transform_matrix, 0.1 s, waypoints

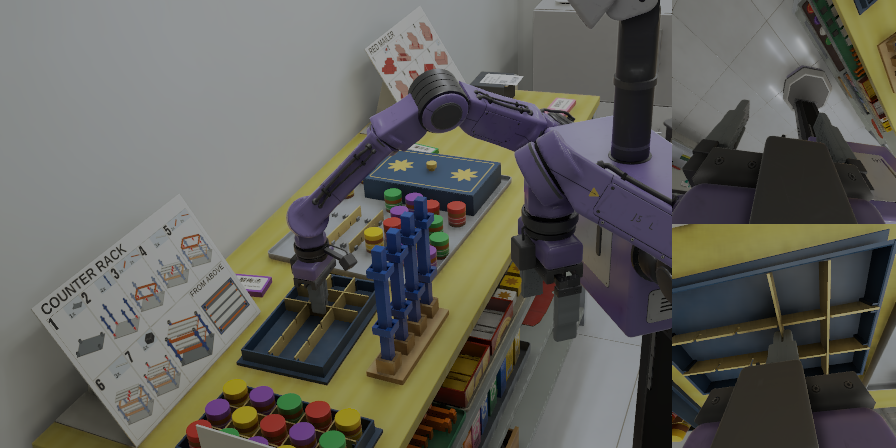R 566 -259 36, 0 0 -100, -61 -79 0, 1. L 332 302 347, 0 0 -100, -1 -100 0, 94. Base. Camera 739 1169 1035, -14 -86 -49, -97 21 -11
right matrix: 0.794 -0.608 -0.002 0.566 -0.608 -0.794 -0.003 -0.259 0.001 0.003 -1.000 0.036; gripper: 0.001
left matrix: 1.000 -0.009 0.000 0.332 -0.009 -1.000 -0.001 0.302 0.000 0.001 -1.000 0.347; gripper: 0.094
base: 0.000 0.000 0.000

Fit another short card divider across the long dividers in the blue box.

right matrix: 0.794 -0.608 -0.001 0.566 -0.608 -0.794 -0.003 -0.258 0.001 0.003 -1.000 0.036; gripper: 0.017
left matrix: 1.000 0.000 0.000 0.332 0.000 -1.000 0.000 0.302 0.000 0.000 -1.000 0.347
